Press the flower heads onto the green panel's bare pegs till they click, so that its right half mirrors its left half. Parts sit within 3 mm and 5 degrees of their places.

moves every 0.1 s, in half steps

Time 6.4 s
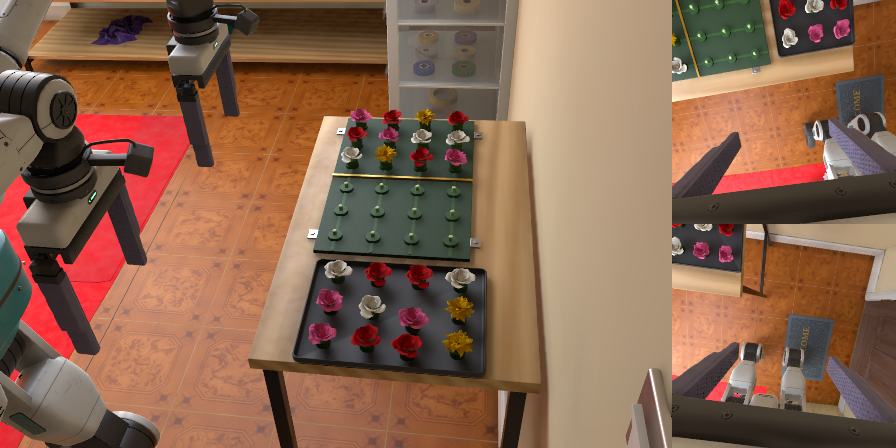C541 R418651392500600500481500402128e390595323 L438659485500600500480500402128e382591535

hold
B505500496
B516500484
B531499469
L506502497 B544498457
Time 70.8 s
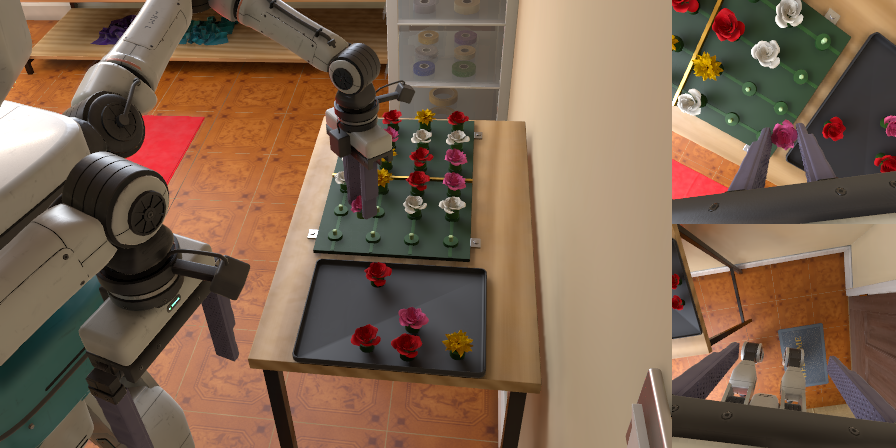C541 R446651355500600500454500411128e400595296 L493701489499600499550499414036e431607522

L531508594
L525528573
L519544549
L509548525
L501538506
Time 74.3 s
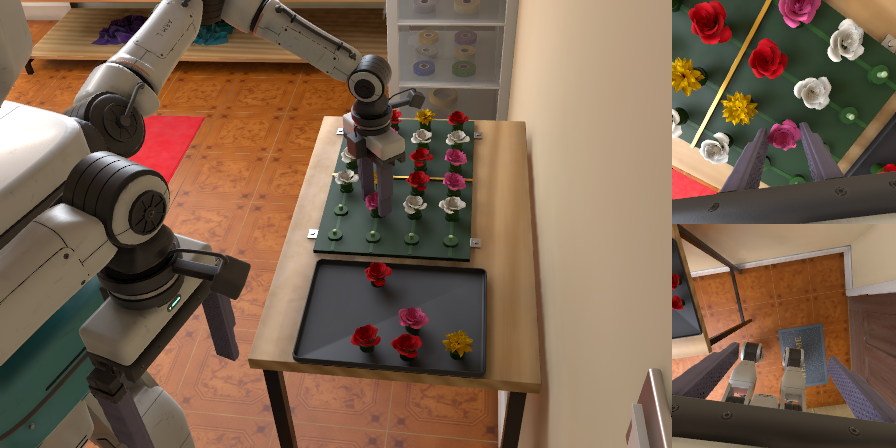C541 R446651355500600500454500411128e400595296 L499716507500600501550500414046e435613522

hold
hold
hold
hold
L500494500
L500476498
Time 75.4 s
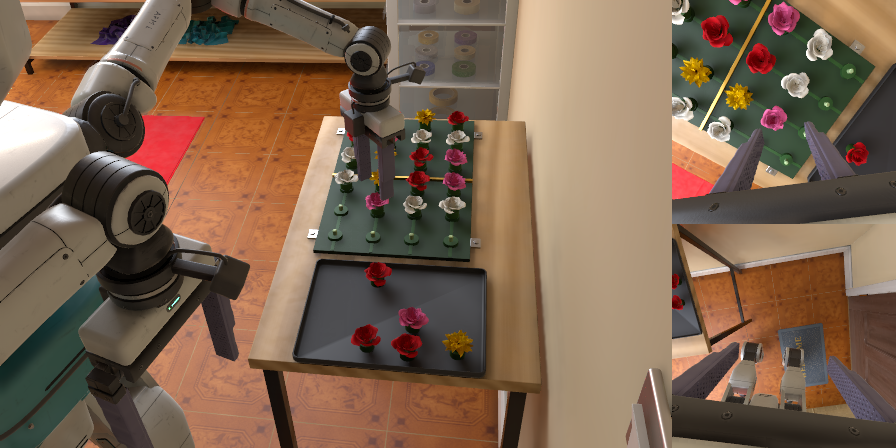C541 R446651355500600500454500411128e400595296 L499702502501600500550499414060e431608522

L496498407
L495504405
L495504405
L496506407
L497512413
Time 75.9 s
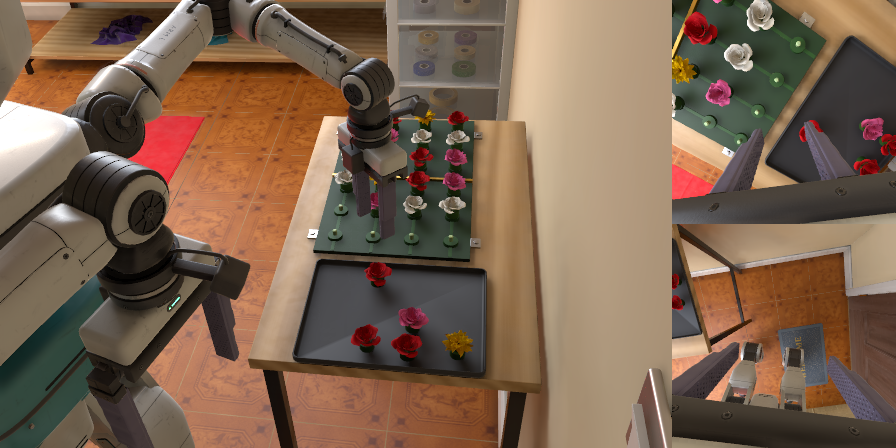C541 R446651355500600500454500411128e400595296 L497701477501600500550500414060e440620521

L497520427
L497526452
L500524476
L499514492
L500504498
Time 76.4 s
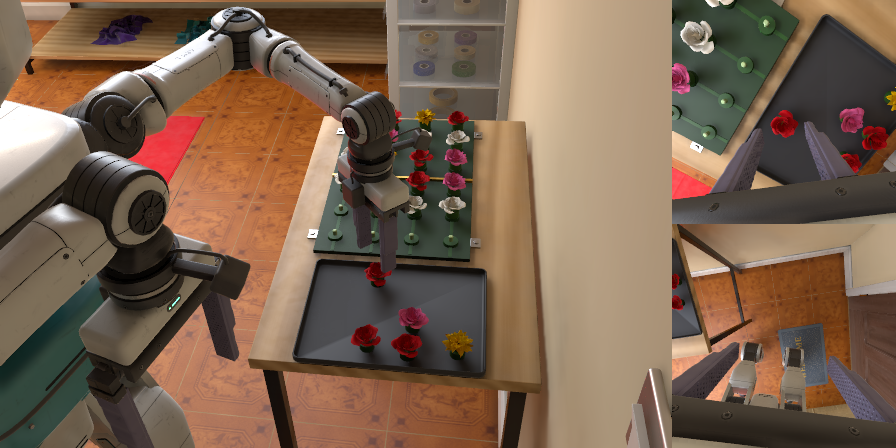C541 R446651355500600500454500411128e400595296 L497707462500600500550500414060e447633518

hold
L500500500
L500506500
L500520500
L502532500
L502536500
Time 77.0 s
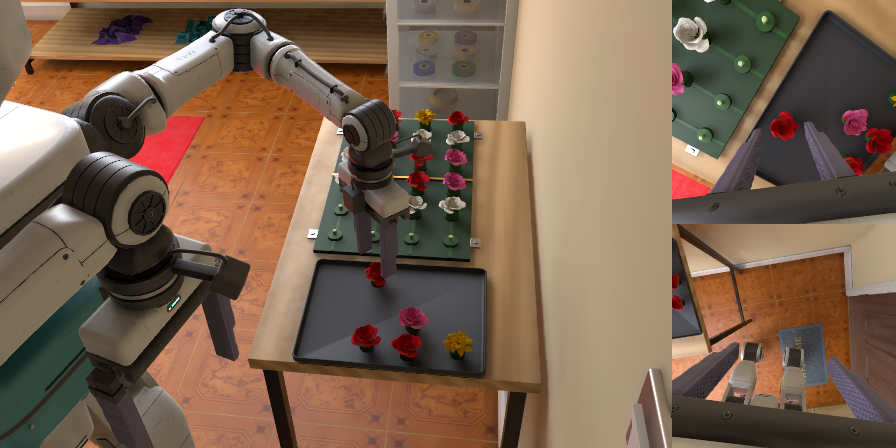C541 R446651355500600500454500411128e400595296 L497711462500600500550500414060e447634518

L500538498
L500536500
L502528500
hold
hold
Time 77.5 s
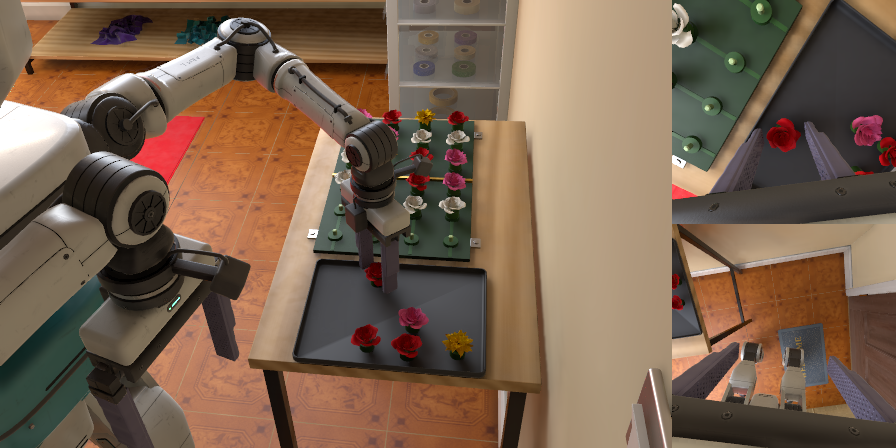C541 R446651355500600500454500411128e400595296 L497719462500600500550500414060e448637517

L500500498500502500470
hold
L500500500
hold
L500498500
